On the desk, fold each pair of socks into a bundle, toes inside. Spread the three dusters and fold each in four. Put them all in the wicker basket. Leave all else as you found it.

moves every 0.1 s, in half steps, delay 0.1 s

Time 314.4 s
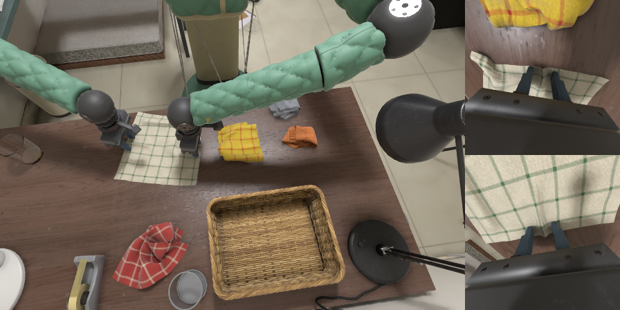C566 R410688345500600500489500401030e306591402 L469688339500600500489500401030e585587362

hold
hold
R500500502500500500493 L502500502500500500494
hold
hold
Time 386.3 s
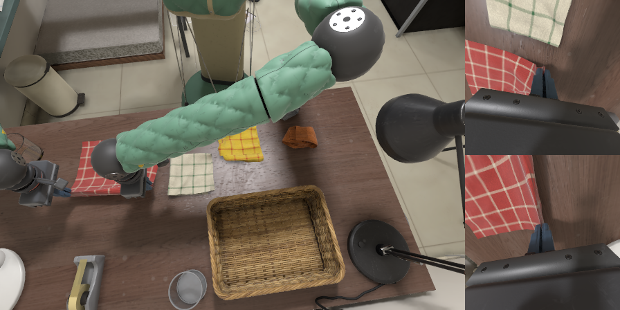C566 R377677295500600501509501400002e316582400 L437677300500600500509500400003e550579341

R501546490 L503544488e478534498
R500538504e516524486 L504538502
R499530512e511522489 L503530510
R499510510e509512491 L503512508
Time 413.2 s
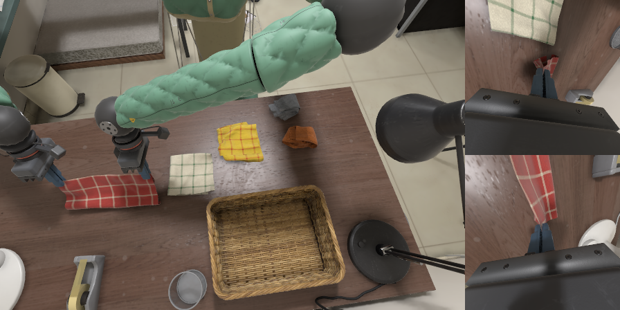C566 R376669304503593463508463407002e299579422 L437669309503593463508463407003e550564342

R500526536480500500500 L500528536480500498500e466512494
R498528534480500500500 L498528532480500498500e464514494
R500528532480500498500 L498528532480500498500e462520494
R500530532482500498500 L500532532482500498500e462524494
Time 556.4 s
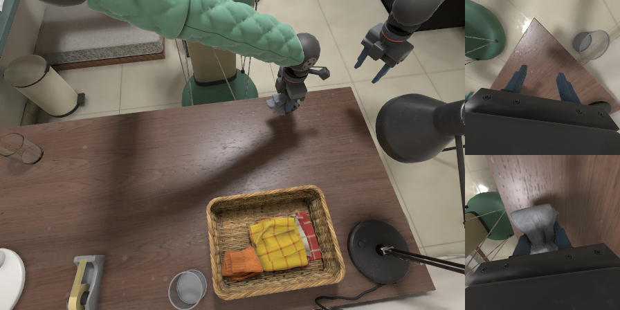C566 R543667369500600500524500403040e439544344 L603646382500600500557500418060e673572485

R474452447
R470454442500502500500
R469456438e456492499
R469462438500502500500
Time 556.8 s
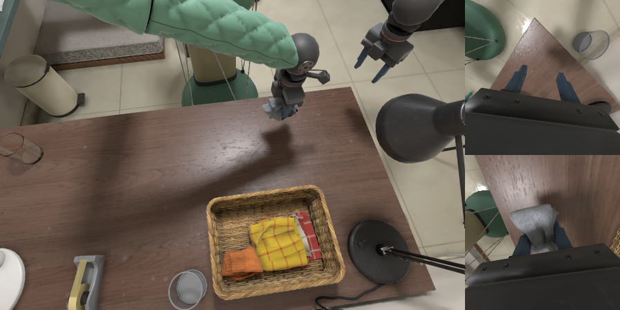C566 R538658357500600500522500403040e428540344 L603646382500600500557500418060e673572485

R469466438500504500500
R469474438
R469478436500502500500
R467482436502504500500
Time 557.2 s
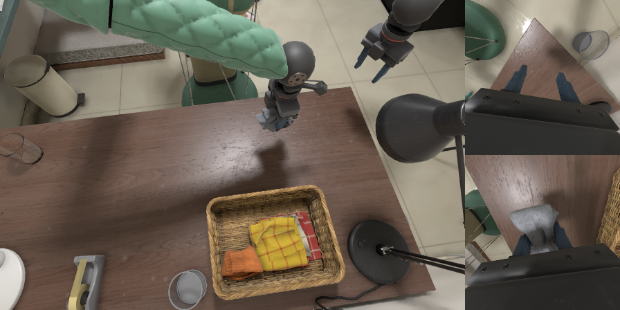C566 R531652343500600500521500402040e418540344 L603646382500600500557500418060e673572485

R465484434504504500500e474518495
R465484436504504500500
R465484432502504500500
R465486432502504500500
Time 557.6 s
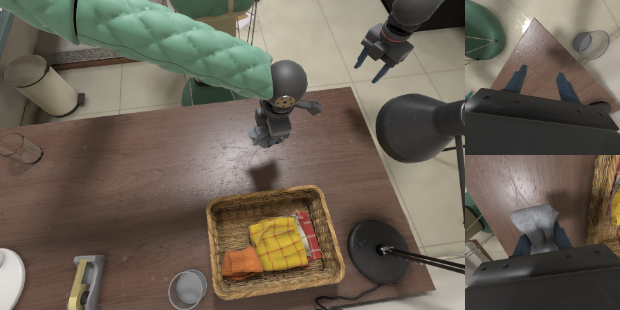C566 R524650328500600503517503402040e410542344 L603646382500600500557500418060e673572485

R463488431502504502500
R464488429502504500500
R467490432502504500500e493522493
R468492428502504500500e499524492
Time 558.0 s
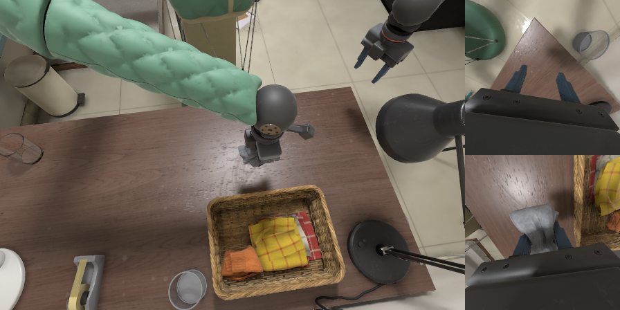C566 R517648313499600505514506401040e404545344 L603646382500600500557500418060e673572486

R470496428504502500500e503528490
R470500428504502500500
R471500422504500500500
R471502420506500501500
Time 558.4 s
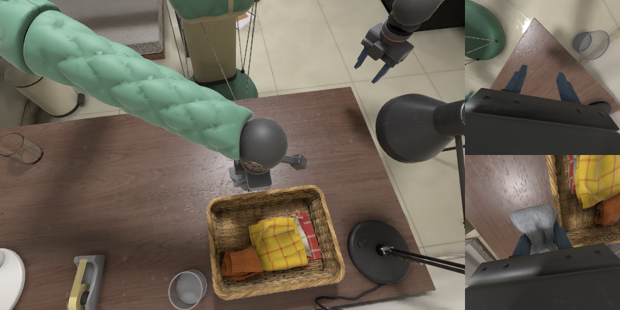C566 R511648297499600509513509401040e403549342 L603646382500600500557500418060e673572486

R472508424506500501500
R476510427506500501500
R479512433506500501500e538540486
R482516442504500500500
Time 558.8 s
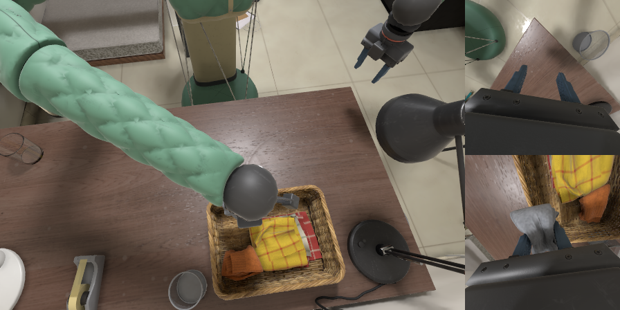C566 R507651281498599514513514402040e405557340 L603646382500600500557500418060e673572486

R485536452504500502500
R488554460
R493564477502500500500
R495562491
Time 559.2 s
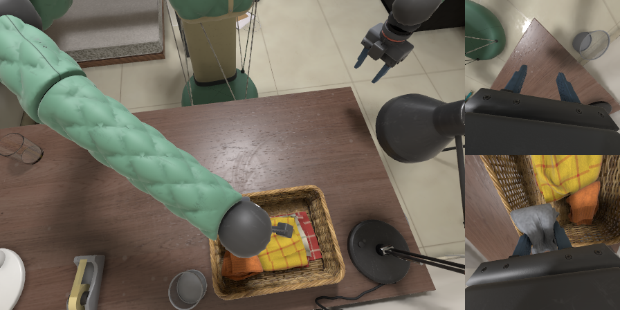C566 R505661272497598517513517402040e410565338 L603646382500600500557500418060e673572486

R496554500
R498538502
R498518502
R498504502
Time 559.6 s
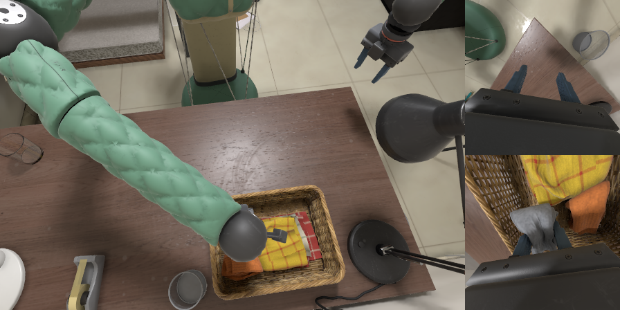C566 R504670272498598517513517402040e411571337 L603646382500600500557500418060e673572486

hold
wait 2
R494502501
R492508501
R492514501
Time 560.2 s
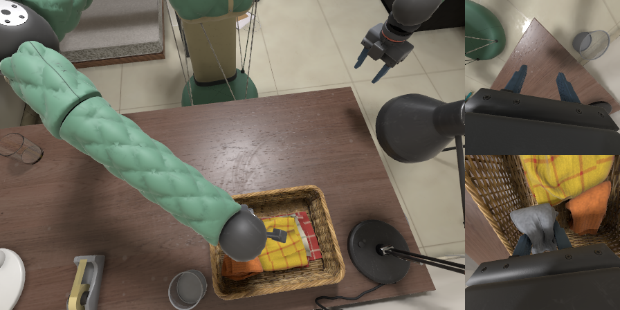C566 R504671272497598517513517402040e411572337 L603646382500600500557500418060e673572486

R494516501e521520496
R494520501
R496520502
R496524502
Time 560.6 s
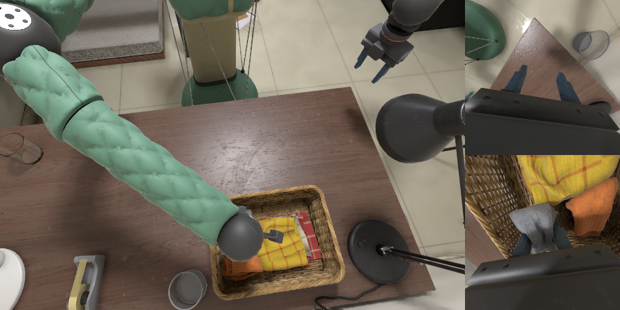C566 R503676272498598517513517402040e411574337 L603646382500600500557500418060e673572486

R498522500
R498522502
R498520502
R498516502
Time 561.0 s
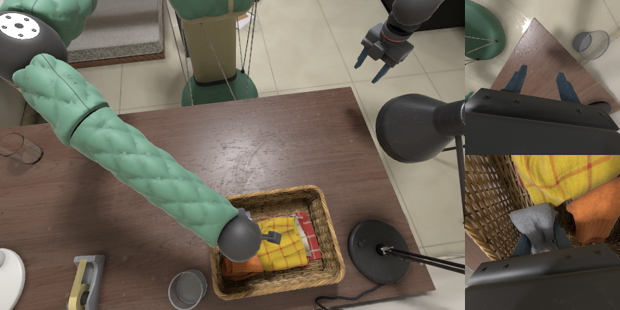C566 R503681272497598517513517402040e412577336 L603646382500600500557500418060e673572486

R500510502
R500504502
hold
hold
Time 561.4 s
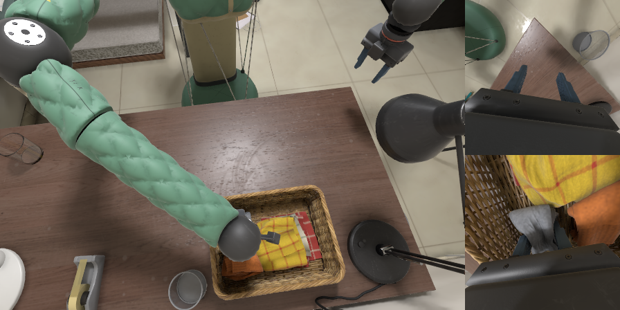C566 R503684272498598517513517402040e413578336 L603646382500600500557500418060e673572486

hold
hold
R498496502500500500505
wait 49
R498498502500500500508
hold
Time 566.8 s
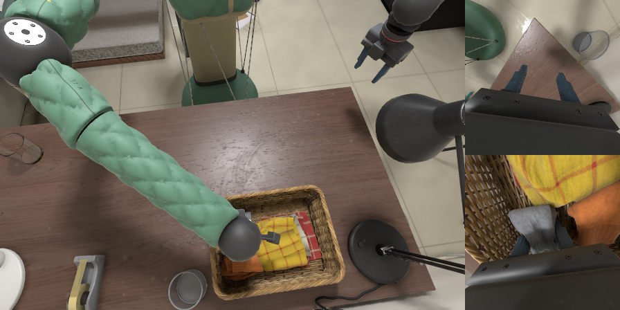C566 R503683272497598517513517402045e413578336 L603646382500600500557500418060e673572486

hold
hold
R498496502500500500509
hold
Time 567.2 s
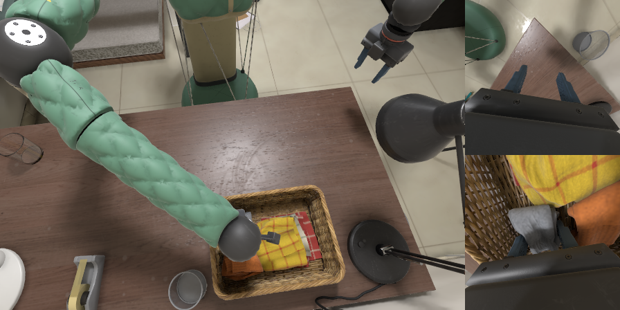C566 R503684272497598517513518402062e413578336 L603646382500600500557500418060e673572486

R498496500500500498510
hold
R498498500500500500510
R498498500
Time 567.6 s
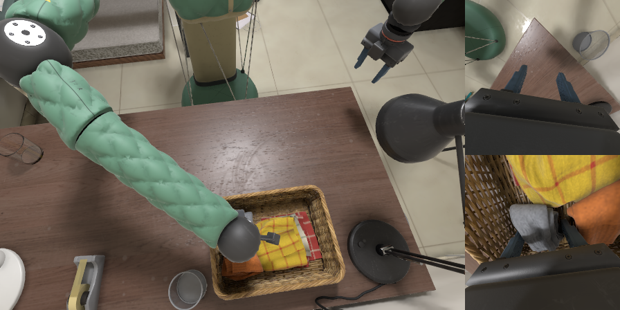C566 R503684272498598518513518402082e413578336 L603646382500600500557500418060e673572486

R498496498
R498488498
R498476498
R498462496
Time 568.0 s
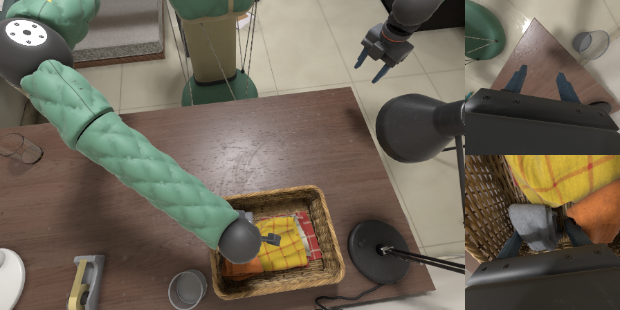C566 R503682271498598518513518402082e413578336 L603646382500600500557500418060e673572486

R499452494498500500503
R498448496e514484502
R498450500498500500505e512484501
R498452500496500500500e512486499
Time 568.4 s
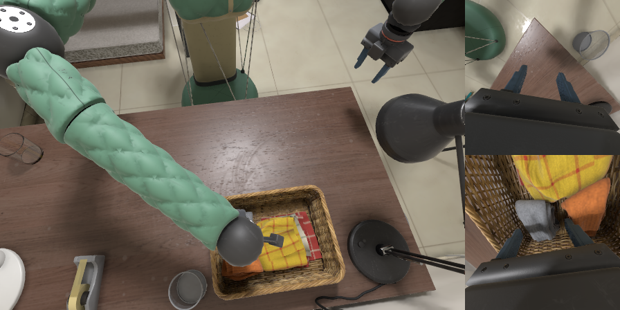C566 R503672270498599516513516402087e412572337 L603646382500600500557500418060e673572486

R500458500496500500500
R500458498496500500500
R502456498496500500500
R502458500494500499500
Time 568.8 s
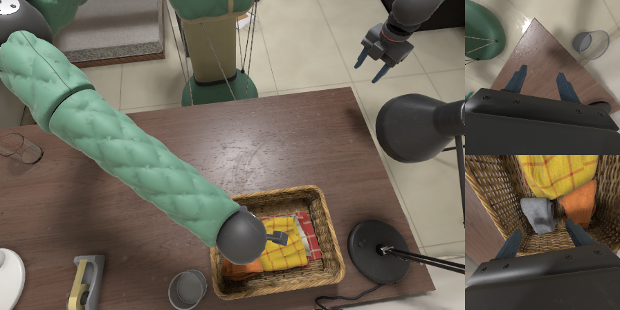C566 R504663269498599513513514402087e411566338 L603646382500600500557500418060e673572486

R504462502496500500503
R502466502496500498500
R502476502
R500486500
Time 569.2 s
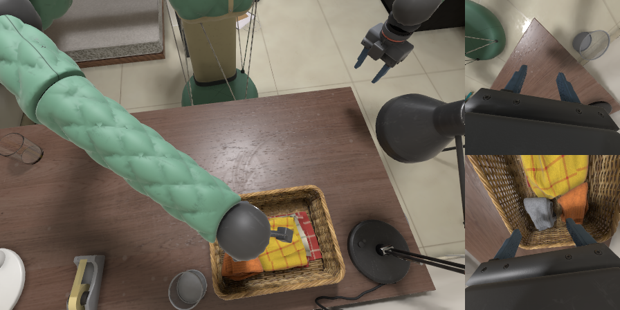C566 R505657269499599511513511401090e409563338 L603646382500600500557500418060e673572486

hold
R498496502
hold
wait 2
R495476508498500500503
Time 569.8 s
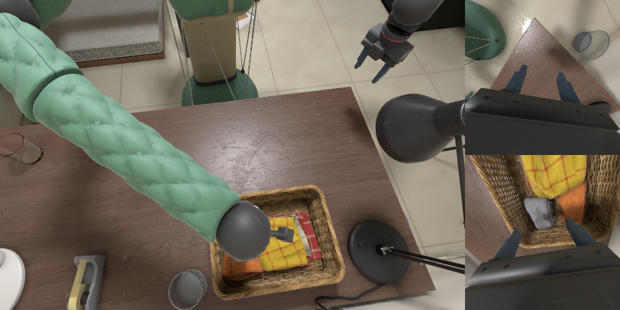C566 R505656269499599511513511401090e409562338 L603646382500600500557500418060e673572486

R490456515496500500506
R483446522494498499500e485470508
R472450531494494499500e475468511
R457452539494490499500e456468515
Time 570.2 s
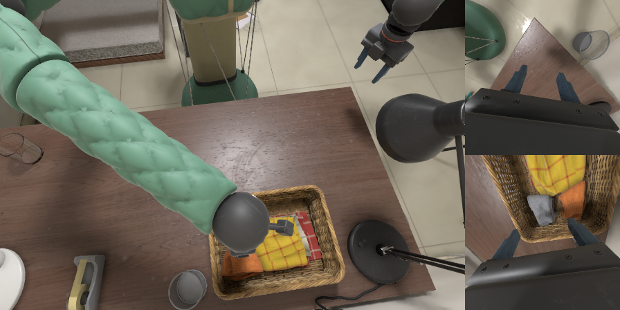C566 R503648272499600507514507401096e403554341 L603646382500600500557500418060e673572486

R442460548494486499505
R430468552496486498500
R421472557496484498503
R417478559496484500500
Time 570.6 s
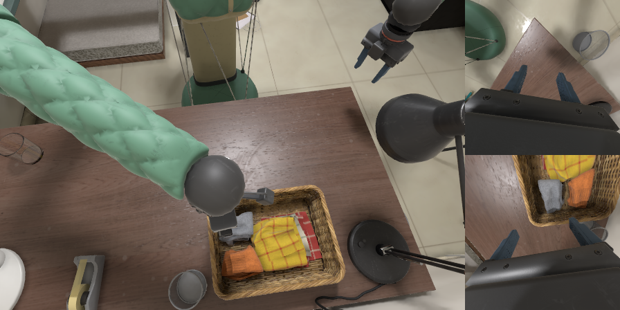C566 R490641282500600503524503403104e384548347 L603646382500600500557500418060e673572486

R415482561496484500500e420488531
R417486559498486500500e422492533
R421490557498486500500e426500532
R425494556500486500500e432506531
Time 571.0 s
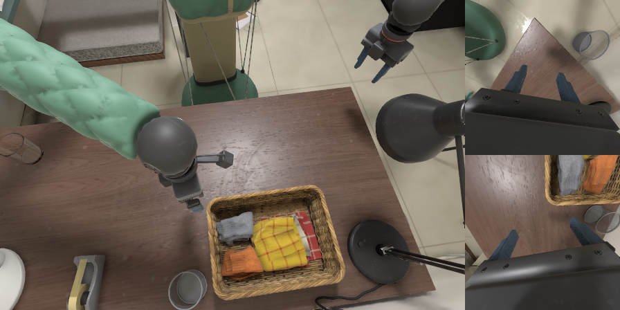C566 R473637295500600500535500406104e365544356 L603646382500600500557500418060e673572486

R423494554502486500503e434508533
R423494556502486500500e431510537
R425496556500486500504e433512539
R423496556500486500500
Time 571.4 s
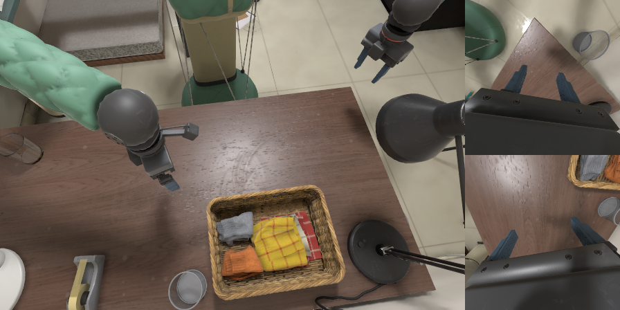C566 R457637306500600500545500411108e347545366 L603646382500600500557500418060e673572486

R423496556502486500500
R426496552502486500500e427544542
R434498547500488500500e433554539
R443500538500490500500e450536535
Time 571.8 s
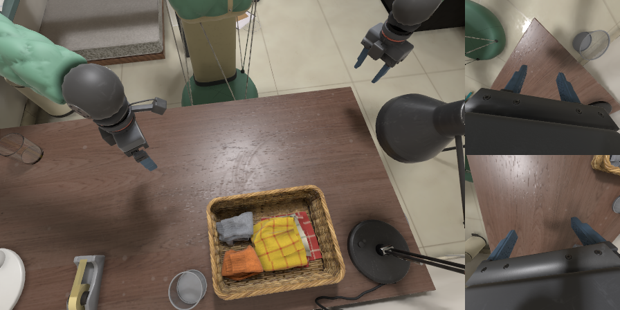C566 R442636318500600500554500416108e330553377 L603646382500600500557500418060e673572486

R456498531
R476496519502496502500
hold
R500498500500500500500
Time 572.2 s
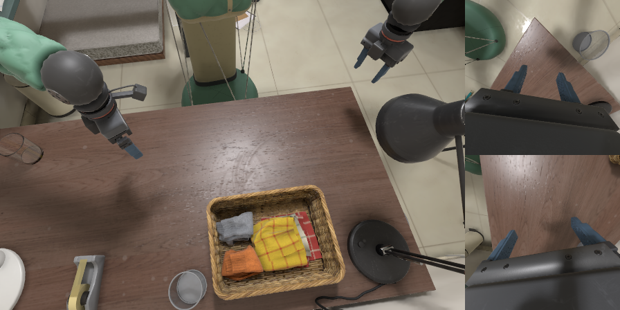C566 R434636323500600500558500418108e325555381 L602646382500600500557500418060e673572486

hold
hold
hold
hold
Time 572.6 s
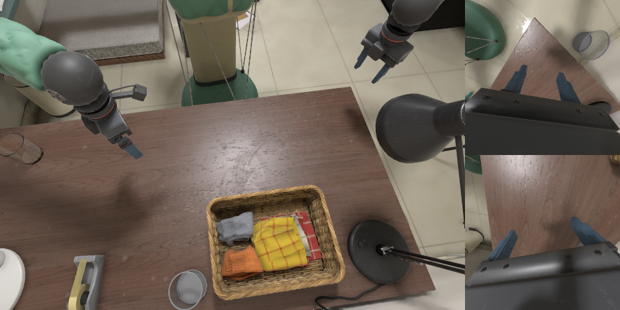C566 R434636323500600500557500418108e325556382 L602646382500600500557500418060e673572486

hold
hold
hold
hold
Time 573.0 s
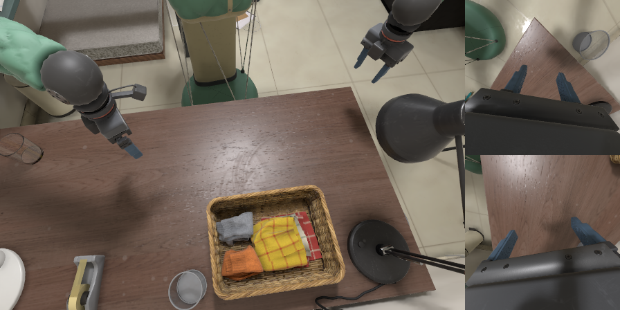C566 R434636323500600500557500418108e325556381 L603646382500600500557500418060e673572486

hold
hold
hold
hold
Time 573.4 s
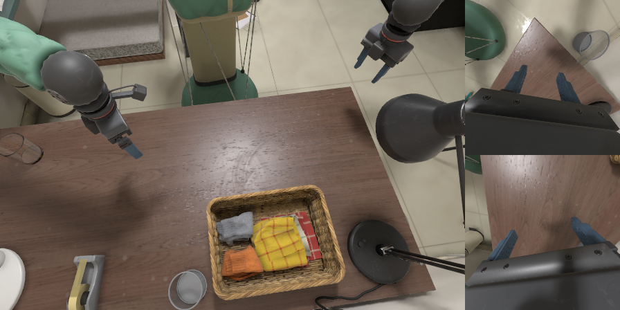C566 R434636323500600500557500418108e325556381 L603646382500600500557500418060e673572486

done
